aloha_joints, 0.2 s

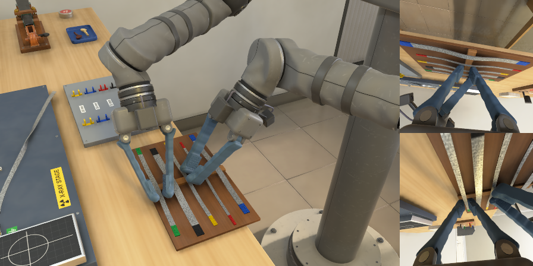R joints 60 2 -47 41 95 -83 -36, 695 49 24, 9 58 -81, -99 15 0, 9. L joints 59 24 -82 98 52 -89 97, 618 34 24, 61 -7 -79, 12 99 0, 15. Camera 888 508 520, -41 -69 -59, -86 52 0
[1.029, 0.416, -1.427, 1.715, 0.905, -1.552, 1.696, 0.12, 1.043, 0.033, -0.823, 0.716, 1.650, -1.442, -0.634, 0.07]

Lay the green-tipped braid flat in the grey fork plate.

[1.028, 0.415, -1.428, 1.713, 0.905, -1.551, 1.696, 0.04, 1.048, 0.043, -0.823, 0.749, 1.657, -1.464, -0.600, 0.07]
